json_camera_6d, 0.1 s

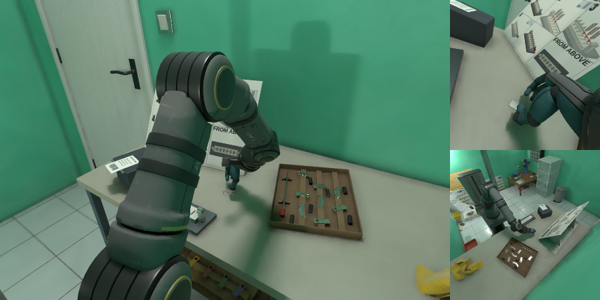R 9 100 820, -27 87 42, -19 -48 86, 12, tips 14 22 90, 14 56 92, 6 36 61. Base. Camera 507, -5 -87 -48
{"arm": {"position": [0.009, 0.100, 0.820], "rotation": [-0.945, -0.150, -0.291, -0.189, -0.476, 0.859], "gripper": 0.012, "thumb": [0.014, 0.022, 0.090], "index": [0.014, 0.056, 0.092], "middle": [0.006, 0.036, 0.061]}, "base": [0.000, 0.000, 0.000]}

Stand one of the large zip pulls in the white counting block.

{"arm": {"position": [0.008, 0.101, 0.819], "rotation": [-0.868, -0.334, -0.367, -0.187, -0.466, 0.865], "gripper": 0.012, "thumb": [0.014, 0.022, 0.090], "index": [0.014, 0.056, 0.092], "middle": [0.006, 0.037, 0.062]}, "base": [0.000, 0.000, 0.000]}
